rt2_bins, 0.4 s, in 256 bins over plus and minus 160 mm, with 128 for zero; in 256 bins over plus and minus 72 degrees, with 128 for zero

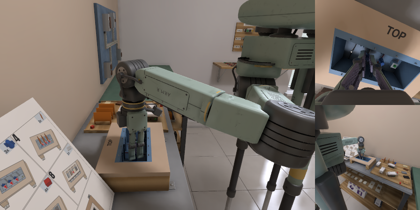R 638 36 44, 0 0 -100, 18 -98 0, 9. Base. Camera 700 553 405, -23 -90 -37, -97 23 2

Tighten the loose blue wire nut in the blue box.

0 128 128 130 128 128 140 215 128 128 128
